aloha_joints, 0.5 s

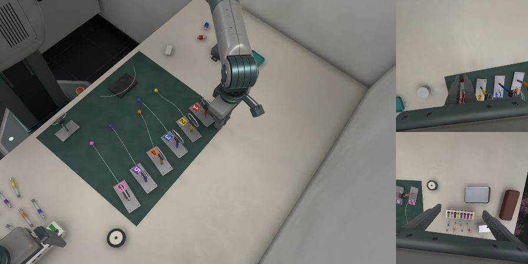R joints 105 40 -93 85 -79 97 -134, 670 -272 149, 0 0 -100, 0 -100 0, 128. L joints 103 41 -105 80 101 -85 40, 699 318 56, 0 -1 -100, 6 -100 1, 11. Torso joints 556. Camera 880 -82 869, -23 36 -90, 72 69 9
[1.794, 0.718, -1.827, 1.397, 1.760, -1.488, 0.707, 0.09, 1.839, 0.691, -1.628, 1.481, -1.378, 1.701, -2.345, 1.00, 0.556]

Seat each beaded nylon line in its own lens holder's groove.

[1.924, 0.768, -1.808, 1.386, 1.818, -1.621, 0.652, 0.08, 1.840, 0.692, -1.627, 1.482, -1.377, 1.702, -2.344, 1.00, 0.556]
